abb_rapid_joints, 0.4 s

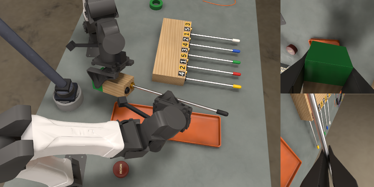R joints 19 -14 142 -13 51 61, 340 -60 163, 47 82 -32, -4 38 92, 7. L joints 68 -9 115 50 86 43, 133 7 121, 8 -40 -91, 45 83 -33, 60. Camera 270 -436 781, -2 52 -85, 100 4 1
T_ROB_R: MoveAbsJ [18.7,-14.1,141.9,-13.1,50.9,61.1], vmax, fine, tool0;
T_ROB_R: g_MoveTo 6.8;
T_ROB_L: MoveAbsJ [67.8,-9.1,115.3,49.9,85.5,42.7], vmax, fine, tool0;
T_ROB_L: g_MoveTo 59.8;

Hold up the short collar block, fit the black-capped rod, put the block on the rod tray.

T_ROB_R: MoveAbsJ [23.2,-18.7,147.1,-15.0,55.0,63.8], vmax, fine, tool0;
T_ROB_R: g_MoveTo 0.0;
T_ROB_L: MoveAbsJ [67.7,-8.9,115.1,50.0,85.3,42.6], vmax, fine, tool0;
T_ROB_L: g_MoveTo 49.8;
